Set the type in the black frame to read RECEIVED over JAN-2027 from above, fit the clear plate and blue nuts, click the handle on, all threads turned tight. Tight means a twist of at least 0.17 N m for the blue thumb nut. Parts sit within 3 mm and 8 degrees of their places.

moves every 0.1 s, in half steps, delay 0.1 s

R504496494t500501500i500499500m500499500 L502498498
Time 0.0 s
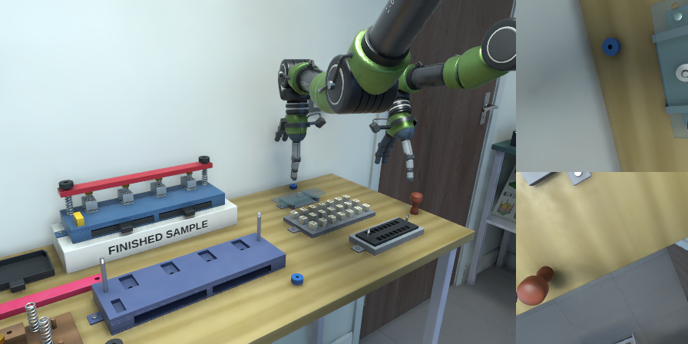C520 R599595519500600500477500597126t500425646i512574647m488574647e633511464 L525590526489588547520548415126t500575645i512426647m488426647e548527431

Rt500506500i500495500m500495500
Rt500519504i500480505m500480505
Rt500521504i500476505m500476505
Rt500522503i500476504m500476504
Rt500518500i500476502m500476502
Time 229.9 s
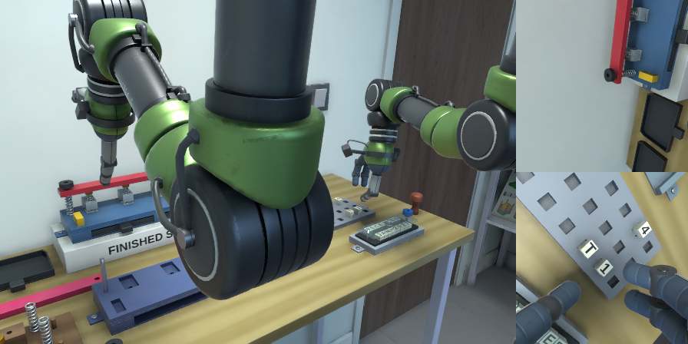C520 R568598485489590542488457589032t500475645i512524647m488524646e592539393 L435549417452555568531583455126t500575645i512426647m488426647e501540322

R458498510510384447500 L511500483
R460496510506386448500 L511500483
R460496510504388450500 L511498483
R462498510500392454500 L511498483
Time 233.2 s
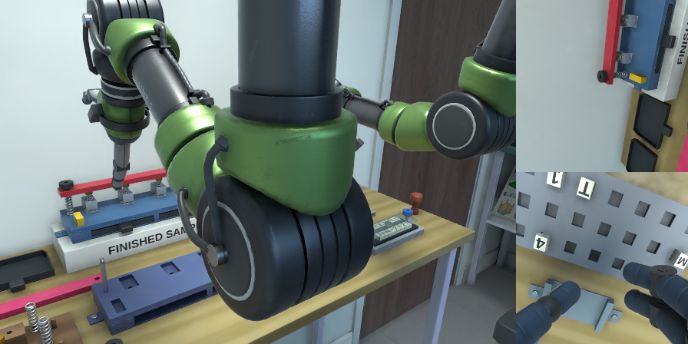C520 R546596498496600507450504414032t500475645i512524647m488524646e584538407 L441549415452554569531584456126t500575645i512426647m488426647e507540323

B540472499
B531478499
B518487499
hold
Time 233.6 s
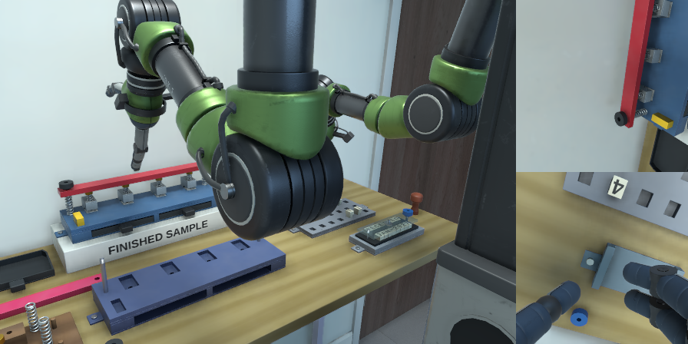C520 R547599523496600505450502414032t500475645i512524647m488524646e585538428 L441550441452556568531583454126t500575645i512426647m488426647e507540343

hold
hold
hold
hold
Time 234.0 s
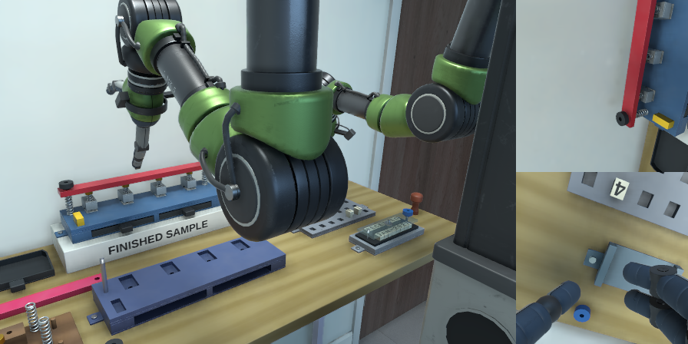C520 R548597520496600506450504414032t500475645i512524647m488524646e585538428 L442549438452555569531584455126t500575645i512426647m488426647e508540344

hold
hold
hold
hold
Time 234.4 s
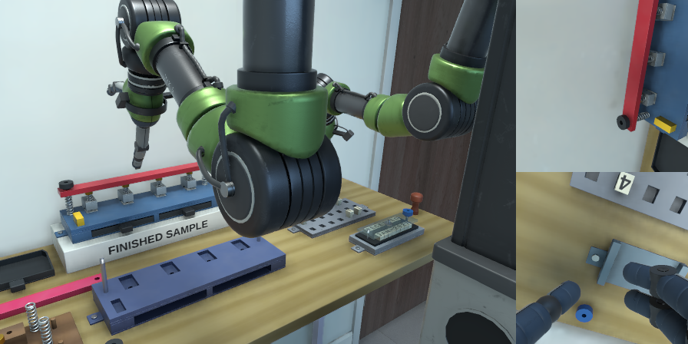C520 R547598523496600505450503414032t500475645i512524647m488524646e585538429 L441550441452555568531583454126t500575645i512426647m488426647e507540345

hold
hold
hold
hold
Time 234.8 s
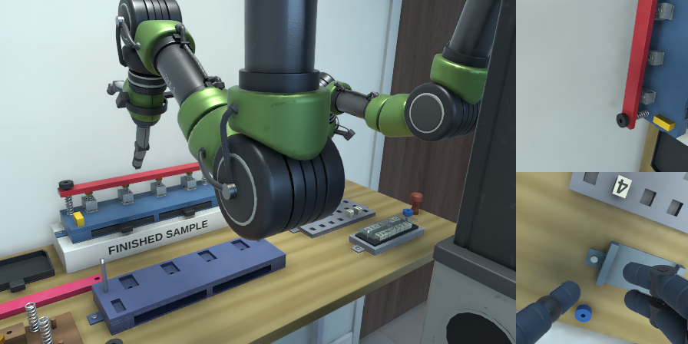C520 R547597521496600506450503414032t500475645i512524647m488524646e585538429 L442549439452555569531584455126t500575645i512426647m488426647e507540345

R491500514
R479500529
R460512552
R445528571
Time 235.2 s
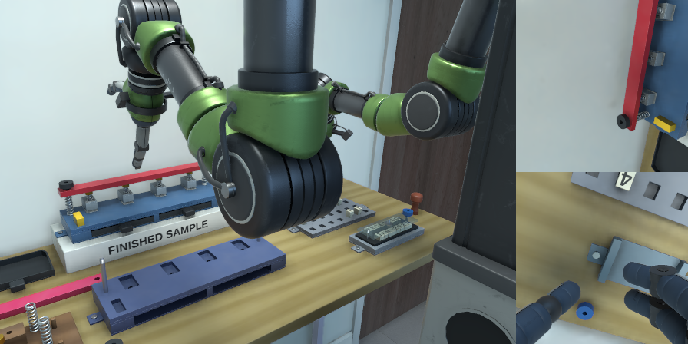C520 R546598524496600506450503414032t500475645i512524647m488524646e583538431 L441550440452555569531583455126t500575645i512426647m488426647e507540345

R436548583
R438560583
R451558564
R468546542
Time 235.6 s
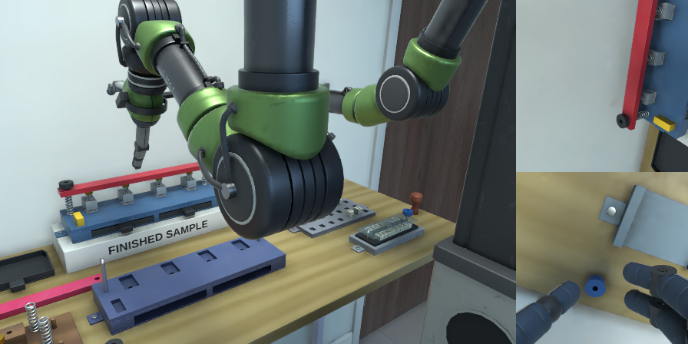C520 R536605537496600505450503414032t500475645i512524647m488524646e574531446 L441550440452555569531583455126t500575645i512426647m488426647e507540345

R485528517
R496512504
hold
hold
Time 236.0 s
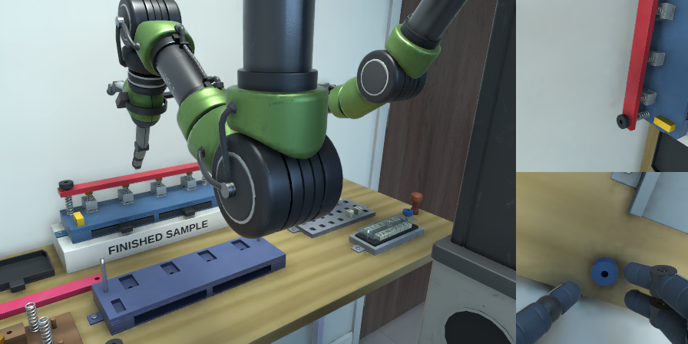C520 R532611542496600506450503414032t500475645i512524647m488524646e568526454 L441550440452555569531583455126t500575645i512426647m488426647e507540345

hold
hold
hold
R500506498
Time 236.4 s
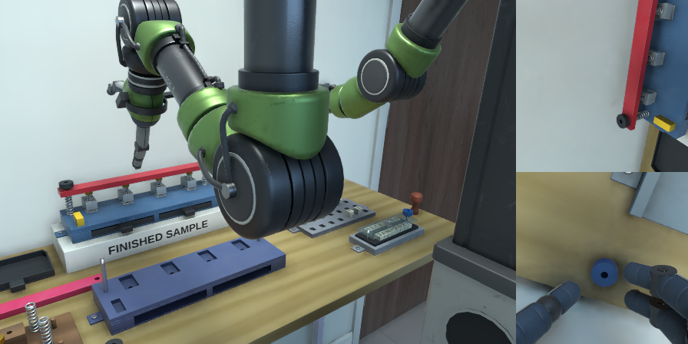C520 R532611542496600506450503414032t500475645i512524647m488524646e568526455 L441550440452555569531583455126t500575645i512426647m488426647e507540345

R502514498
R502522498
R502522498
R502520498
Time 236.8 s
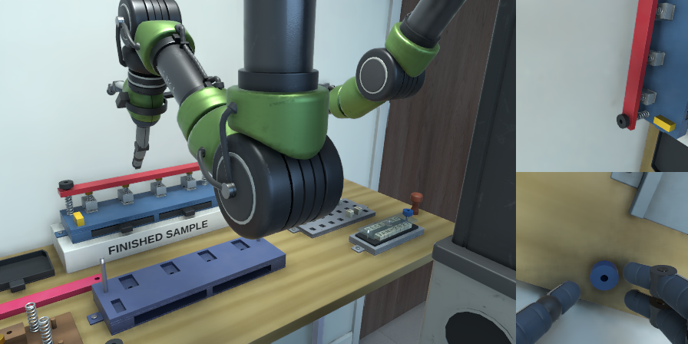C520 R532613542496600506450503414032t500475645i512524647m488524646e568525456 L441550440452555569531583455126t500575645i512426647m488426647e507540345

R500518498
R500512498
R500508498
R502504498
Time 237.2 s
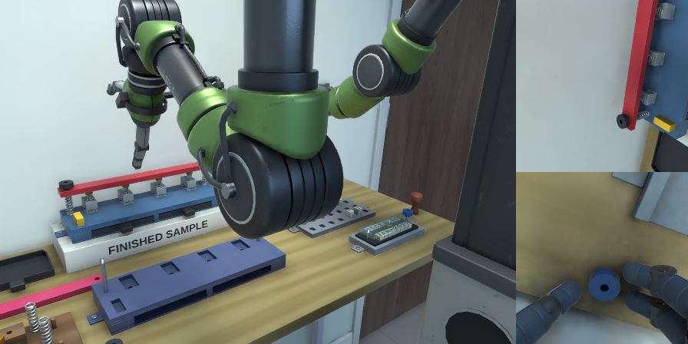C520 R532617542496600506450503414032t500475645i512524647m488524646e567524457 L441550440452555569531583455126t500575645i512426647m488426647e507540345

R502502498
hold
R502500498
hold
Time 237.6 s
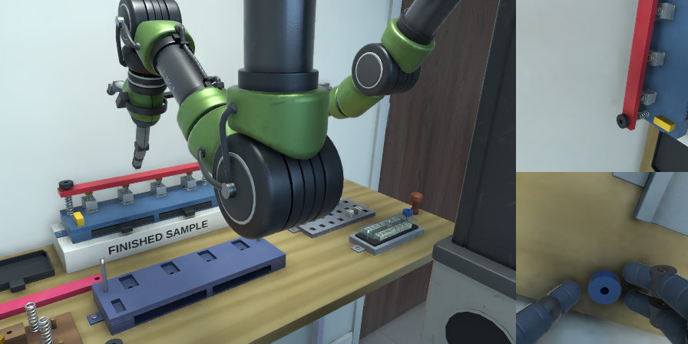C520 R532617542496600506450503414032t500475645i512524647m488524646e566524458 L441550440452555569531583455126t500575645i512426647m488426647e507540345

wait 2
R502498498500498500500t500504500i500495500m500495500
hold
R502498498500496500500t500504500
Rt500504500i500495500m500495500
Rt500504500i500495500m500495500
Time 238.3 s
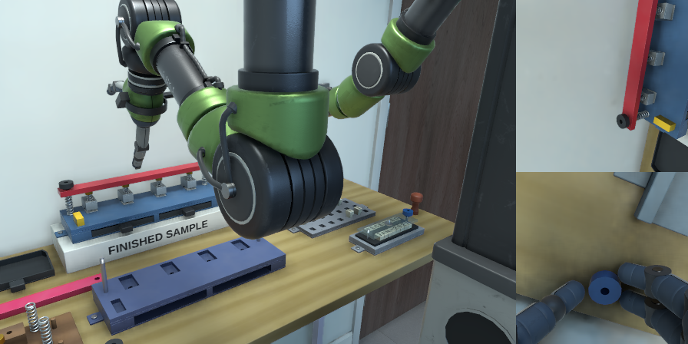C520 R532617542496600506451503413024t500478645i512520647m488520646e566524458 L441550440452555569531583455126t500575645i512426647m488426647e507540345

R500498498500500500500t500504500i500495500
R500498498500502500500t500504500i500495500m500495500
R500494498t500499500i500495500m500495500
R502468498500502500500t500503499i500497499m500497499
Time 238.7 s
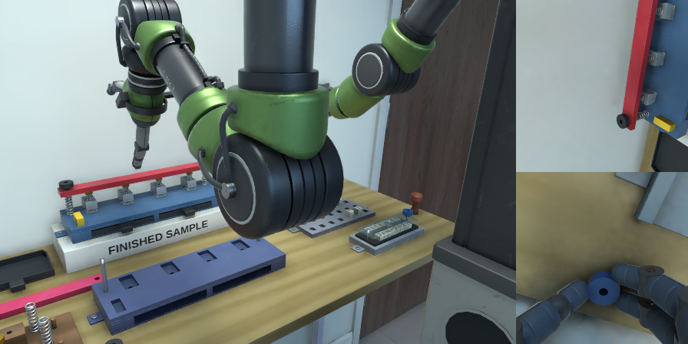C520 R532617542496600506451503413017t500482646i512516647m488516647e566524458 L441550440452555569531583455126t500575645i512426647m488426647e507540345

R500440496500500500500t500510496i500494497m500494497
R493422482500484500500t500517493i500491495m500491495
R480422463500466500500i500490495m500490495
R465436434498442498500t500515494i500489496m500488496
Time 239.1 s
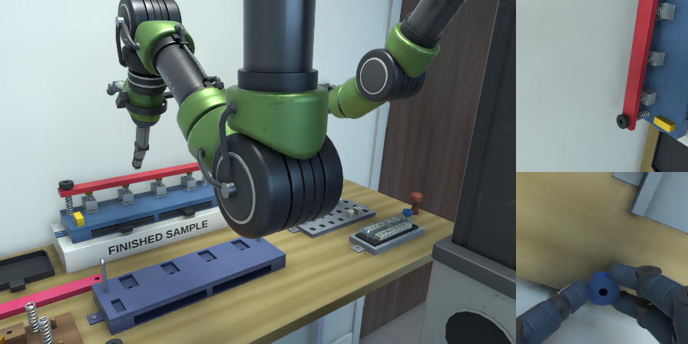C520 R532610542496600506452503412014t500483645i512514646m488515646e569527454 L441550440452555569531583455126t500575645i512426647m488426647e507540345

R448450408498424498500t500513495i500488496m500488496
R434468385498408498500
R426482373498402498500
R426494373498400496500
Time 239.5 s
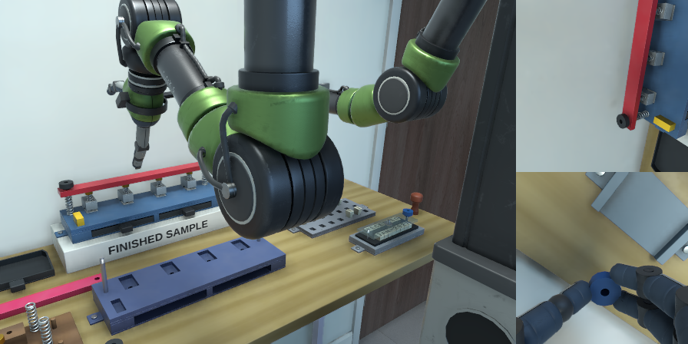C520 R524601529496600503488502401013t500484644i512514646m488515646e575534440 L441550440452555569531583455126t500575645i512426647m488426647e507540345

R430498381500406496500
R445500404500418498500
R461500430500434500500
R478500459498458500500
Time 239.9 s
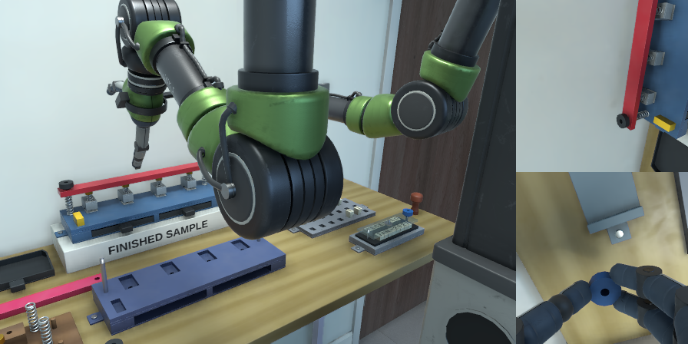C520 R512601509498600501541501409013t500484644i512514646m488515646e579537429 L441550440452555569531583455126t500575645i512426647m488426647e507540345

hold
R498498492
hold
hold
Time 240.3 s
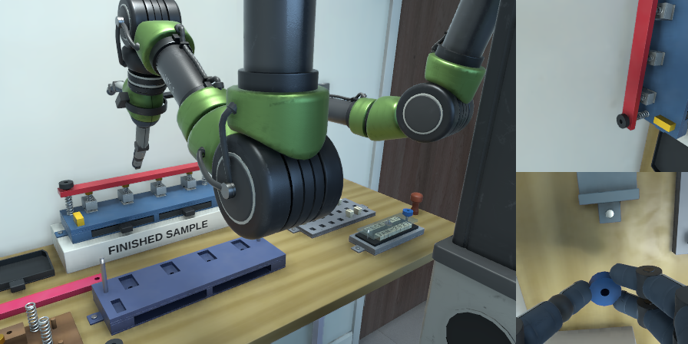C520 R509601504498600499557501418013t500484644i512514646m488515646e580538427 L441550440452555569531583455126t500575645i512426647m488426647e507540345

hold
B497499500
B489497500
R502498498 B478494500
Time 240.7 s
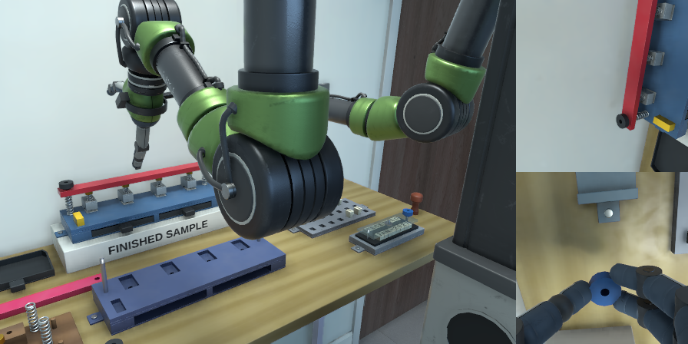C520 R510601504498600499557500418013t500484644i512514646m488515646e581538427 L442550440452555569531583455126t500575645i512426647m488426647e507540345

B466491500
R510494492502500502500 B456487500
B448485500
B442483499
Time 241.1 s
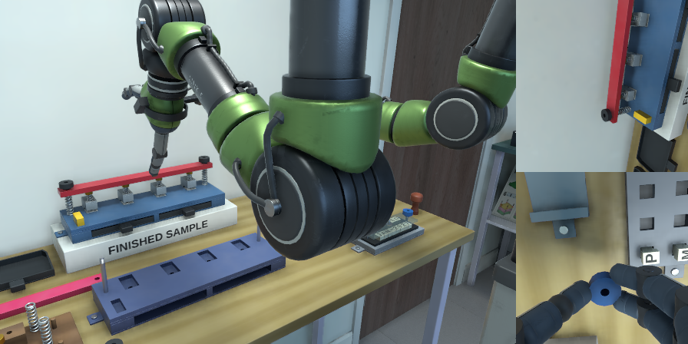C520 R522601493498600499557501418013t500484644i512514646m488515646e592538418 L454550429453555569531583455126t500575645i512426647m488426647e518540335

R502500502 B438483499
B437482500
B438482500
B441483500
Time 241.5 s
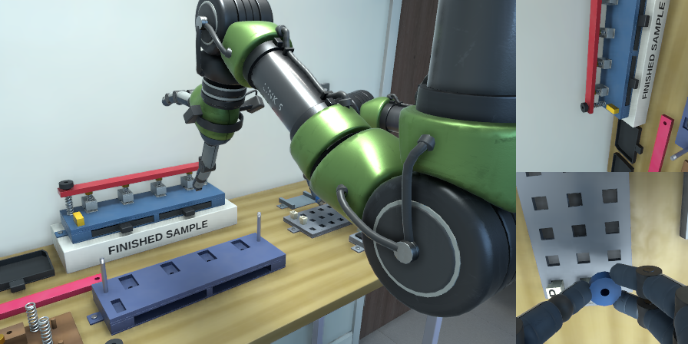C520 R544601476497600500557501418013t500484644i512514646m488515646e612538401 L476549412452555569531584455126t500575645i512426647m488426647e539540319

B446485500
B453487500
B462489499
B472492499
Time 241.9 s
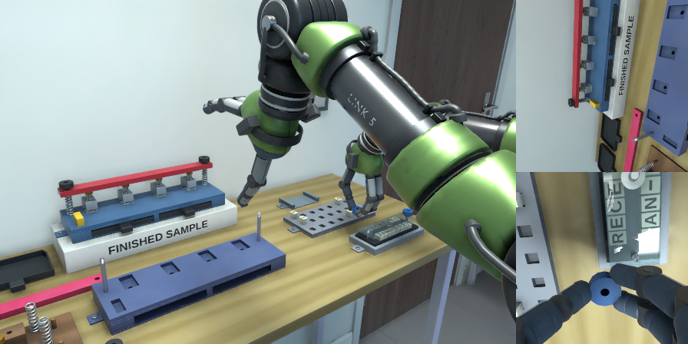C520 R562600461497600500557501418013t500484644i512514646m488515646e631538386 L494549397452555569531584455126t500575645i512426647m488426647e557540304

B484496500
hold
Rt500512496i500488495m500487495
hold
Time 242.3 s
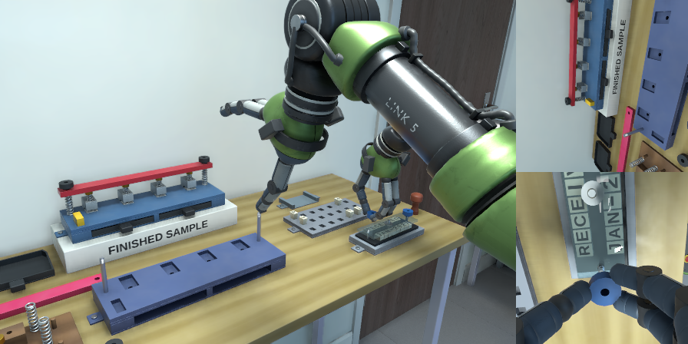C520 R567600457497600500557502418013t500484644i512514646m488515646e637538380 L499549393452555569531584455126t500575645i512426647m488426647e564540298

hold
hold
L510494492
hold
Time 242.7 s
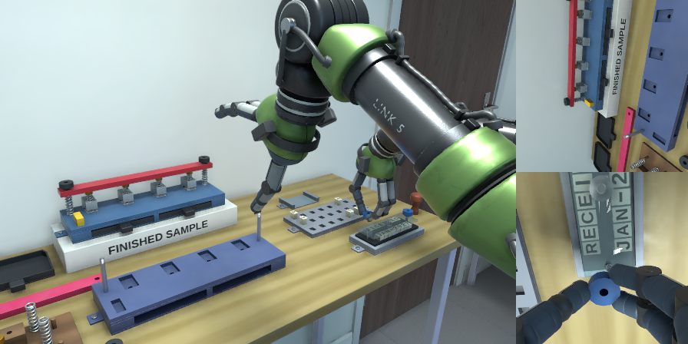C520 R566601458498600500557501418013t500484645i512514646m488514646e637538381 L498550394453555569531583455126t500575645i512426647m488426647e564540298

hold
hold
hold
hold
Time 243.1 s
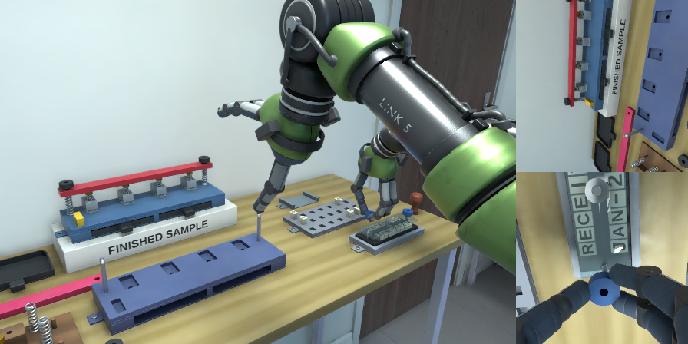C520 R566601457497600500557501418013t500484645i512514646m488514646e637538381 L498550393453555569531583455126t500575645i512426647m488426647e564540298

hold
hold
hold
hold
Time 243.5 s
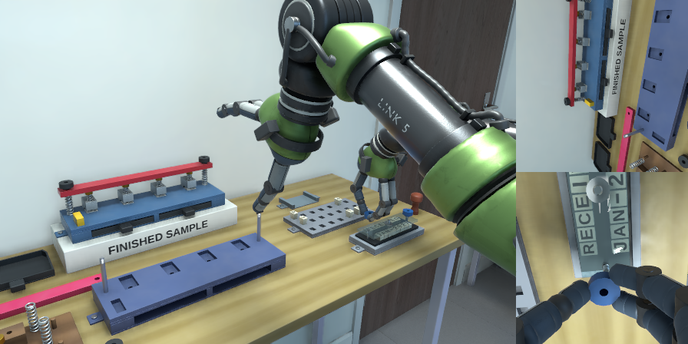C520 R566601457497600500557501418013t500484645i512514646m488514646e637538380 L498550393453555569531583455126t500575645i512426647m488426647e564540298

R500504496
R500510496
R502518494
R504524496
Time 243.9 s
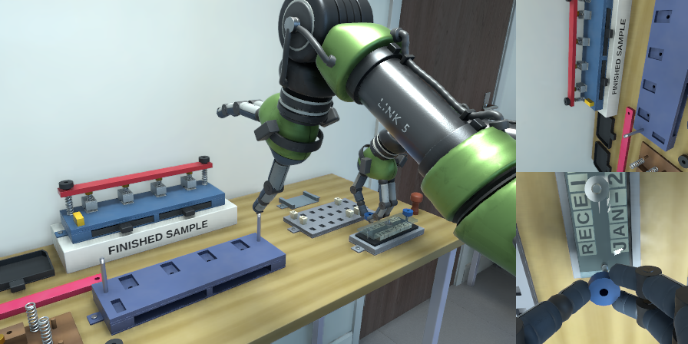C520 R566602457498600500557501418013t500484645i512514646m488514646e637538380 L498550393453555569531583455126t500575645i512426647m488426647e564540298

R504518496 L502498498
R502510498
hold
hold
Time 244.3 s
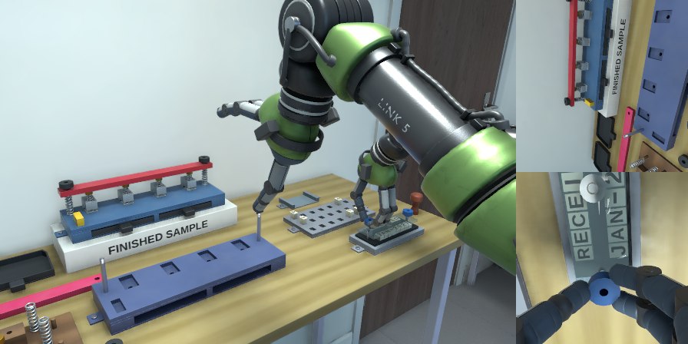C520 R567605457498600500557501418013t500484645i512514646m488514646e637538380 L498550393453555569531583455126t500575645i512426647m488426647e564540298

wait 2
R502504498500500498500
R502508498502500496500
R500510498
R500508498
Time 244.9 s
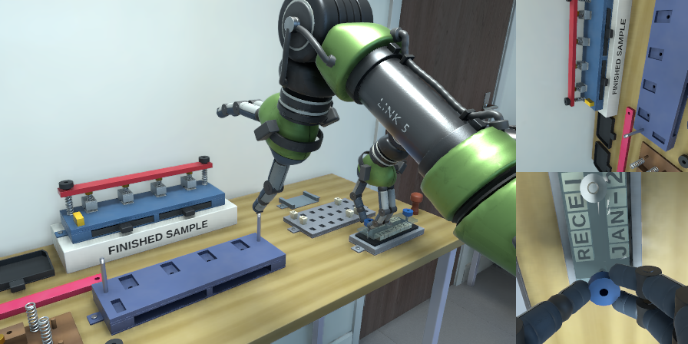C520 R566605457498600500557501418013t500484645i512514646m488514646e637538381 L498550393453555569531583455126t500575645i512426647m488426647e564540298

R502506498500498498500
R502506498500500498500
R502504498500508500500
R502504498500516500500
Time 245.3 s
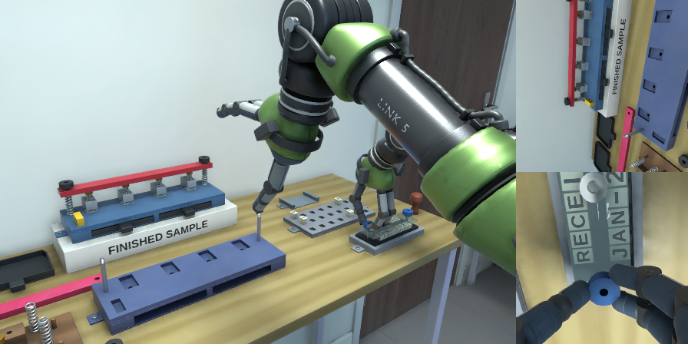C520 R566607457500600500557500418013t500484645i512514646m488514646e636538381 L498550393453555569531583455126t500575645i512426647m488426647e564540298

R502502498500528500500
R502500500500540500500
R502500500500560500500
R502498500500578500500
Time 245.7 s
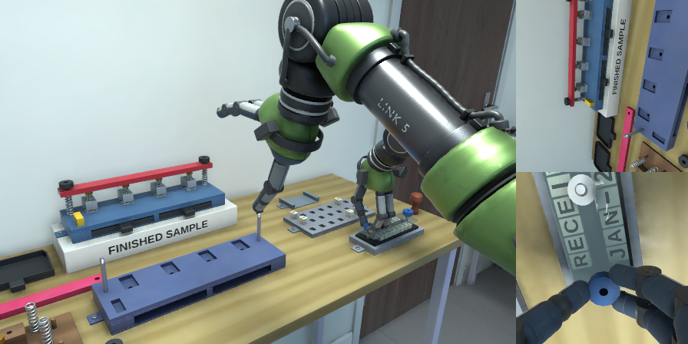C520 R567608457500600500546500411013t500484645i512514646m488514646e636538381 L498550393453555569531583455126t500575645i512426647m488426647e564540298

R502500498500602500500
R502500498502620500500
R502500498502636500500
R502500498502644498500
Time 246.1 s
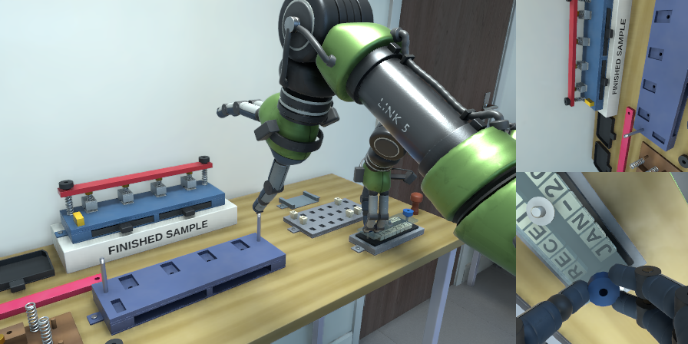C520 R567608457500600499495499400013t500483645i512514646m488514646e631536384 L498550393453555569531583455126t500575645i512426647m488426647e564540298

R502500498500650498500
R500500498500650498500
R500498498500650498500
R502498498500650498500
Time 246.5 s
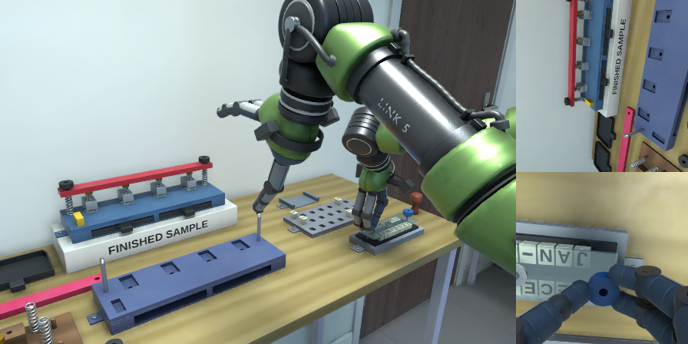C520 R567608456499600500423499436013t500483645i512514646m488513646e619530392 L498550393453555569531584455126t500575645i512426647m488426647e564540298

R502498498498650498500
R502498498498650500500t500514494i500490496
R500498496498650500500
R500498496498652500500
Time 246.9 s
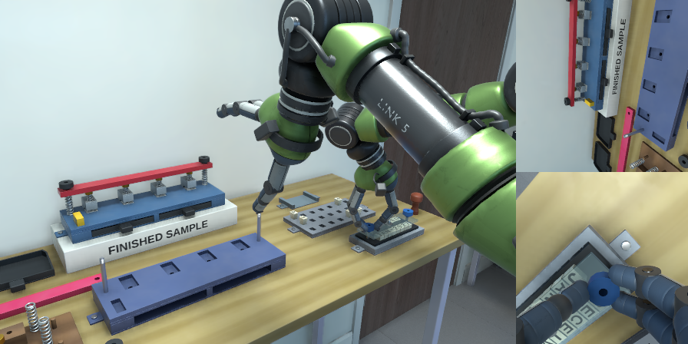C520 R567608456500600501401500516013t500483645i512513646m488513646e609521404 L498550393453555569531583455126t500575645i512426647m488426647e564540298

R500498498498652502500
R500500498498652502500
R500500498498652502500
R500498498498652502500
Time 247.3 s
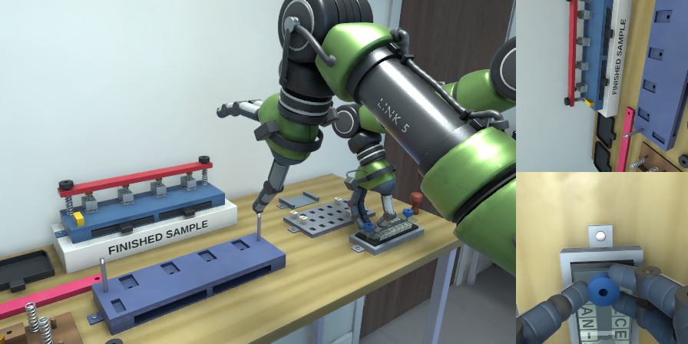C520 R567608456501600501447499585013t500483645i512513646m488513646e610517411 L498550393453555569531583455126t500575645i512426647m488426647e564540298

R500498498498650504500
R500498498498650504500
R500500500500652504500
R500500500500652504500
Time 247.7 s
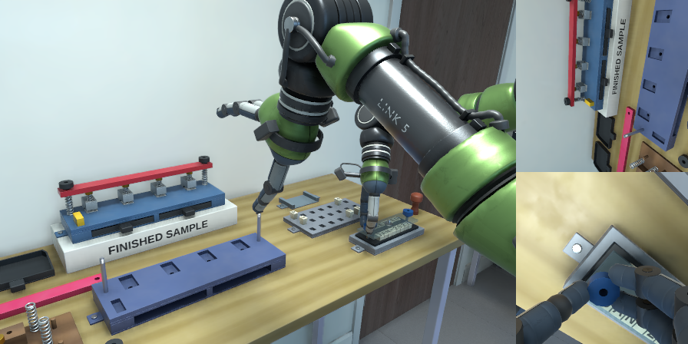C520 R566608456501600501529499596013t500483644i512514646m488513646e620525407 L498550393453555569531583455126t500575645i512426647m488426647e564540298

R500498498500652504500
R500498498500652504500
R500500500502652504500
R500500500502650504500
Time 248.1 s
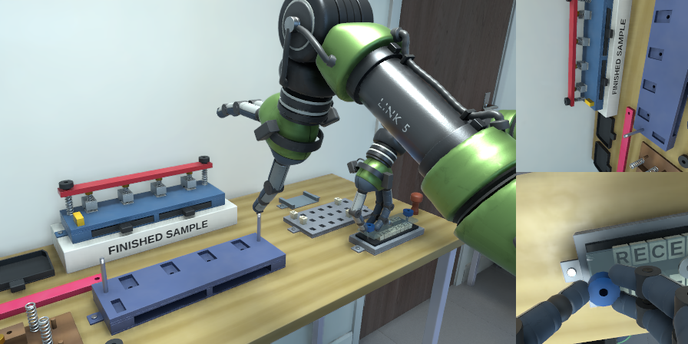C520 R566608456502600500591499541013t500484644i512514646m488513646e631533395 L498550393453555569531583455126t500575645i512426647m488426647e564540298

R500498500502642504500
R500498500504632504500
R498498500504604504500
R498498500504564504500
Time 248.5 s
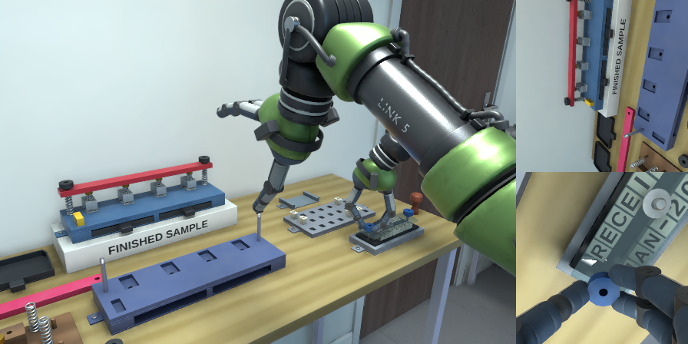C520 R567608457501600499592498461013t500484644i512514646m488513646e636537384 L498550393453555569531583455126t500575645i512426647m488426647e564540298

hold
hold
R500498500502502500500
hold
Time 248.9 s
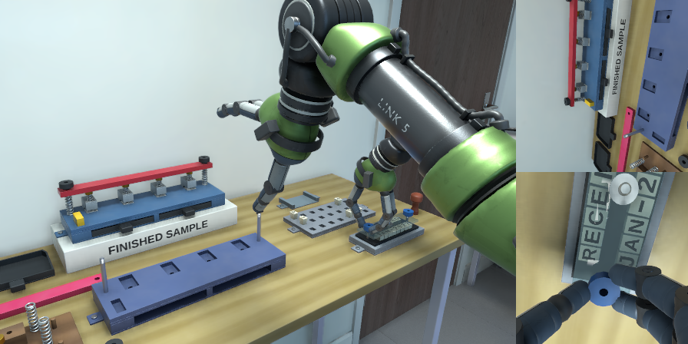C520 R566608457500600500578500437013t500484644i512514646m488514646e637538382 L498550393453555569531583455126t500575645i512426647m488426647e564540298

hold
R500498498500496500500t500510496i500492497m500491496
R500496498500492500500t500503499i500497499m500497499
R500496498500484500500t500499500i500501500m500501500
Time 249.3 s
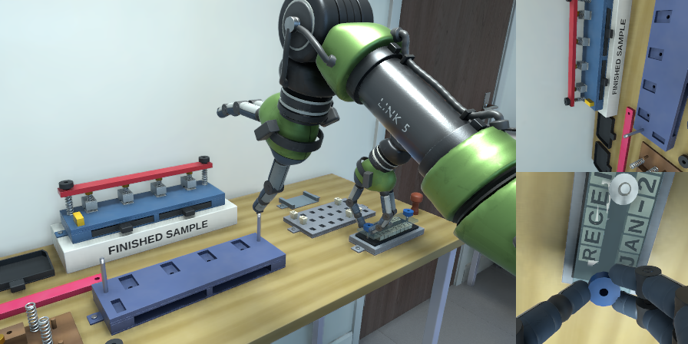C520 R566608457500600500578500437013t500484644i512514646m488514646e637538382 L498550393453555569531583455126t500575645i512426647m488426647e564540298

R500496498500472500500t500498500i500502500m500502500
R502498498500442500500t500497500i500503500m500503500
R502498498500410500500t500496500i500503500m500504500
R502498498500382500500t500494500i500506500m500507500
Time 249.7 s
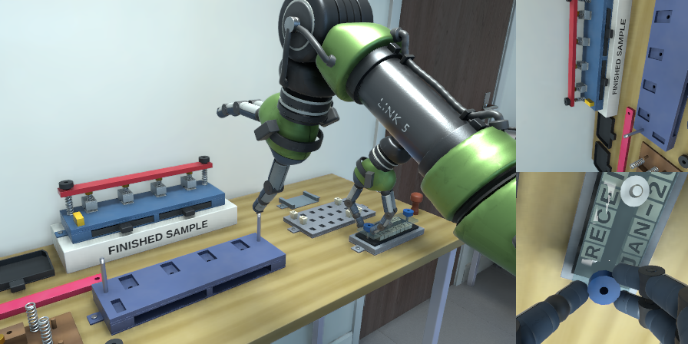C520 R566608457500600500587500450018t500481645i512517646m488516646e637538383 L498550393453555569531583455126t500575645i512426647m488426647e564540298

R500498498500364502500t500494500
R500498498500356502500t500497500
R500498498500352502500t500500501
R500498498498352502500m500501501
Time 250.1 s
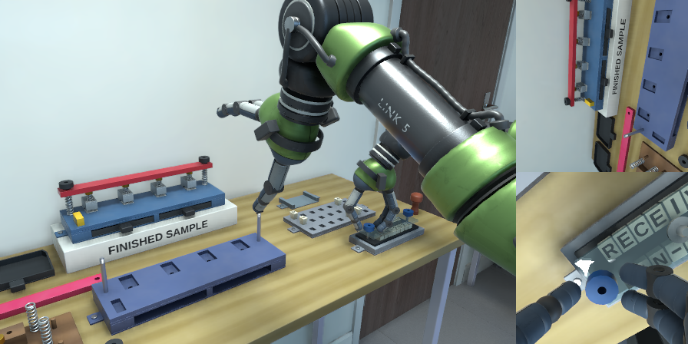C520 R567608456501600500598499519030t500475645i512522646m488522646e633535391 L498550393453555569531583455126t500575645i512426647m488426647e564540298

R500496498498352502500
R500496498498354500500
R502496496498354500500
R502496496498354498500
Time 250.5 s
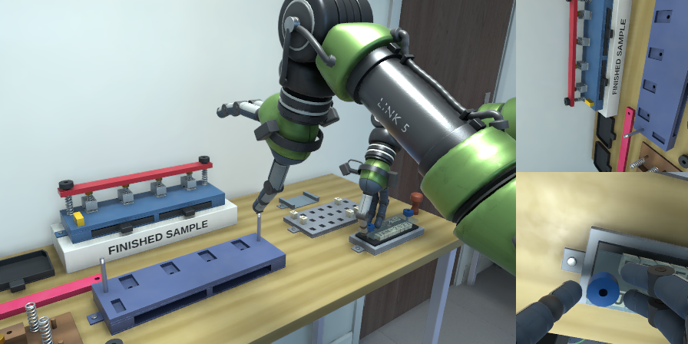C520 R566608456500600501551499586030t500476646i512523646m488523647e624528403 L498550394453555569531583455126t500575645i512426647m488426647e564540298

R504496496498352498500
R504496498498352498500
R504496496498352498500
R502496496498352500500
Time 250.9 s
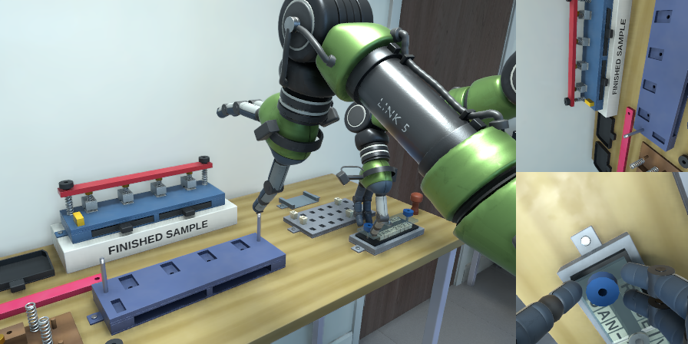C520 R567608456500600501470499595030t500476646i512523646m488523647e613519411 L498550394452555569531583455126t500575645i512426647m488426647e564540298

R502498496500354500500
R502498498500354500500
R504498500500354498500
R504498500502352498500
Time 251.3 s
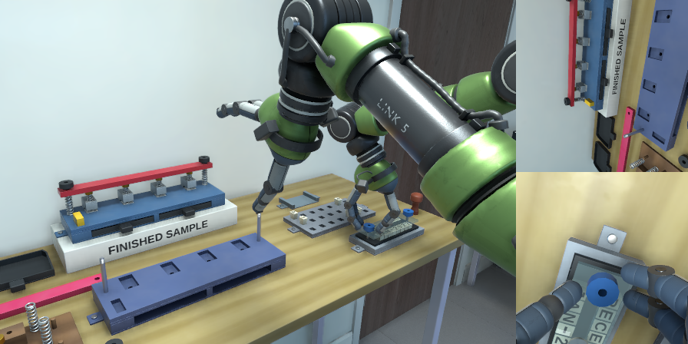C520 R567608456499600500409499542030t500476646i512523646m488523647e608519408 L498550393453555569531583455126t500575645i512426647m488426647e564540298

R504496500502352498500
R504498498502352498500
R502498498502352498500
R502498500502352500500
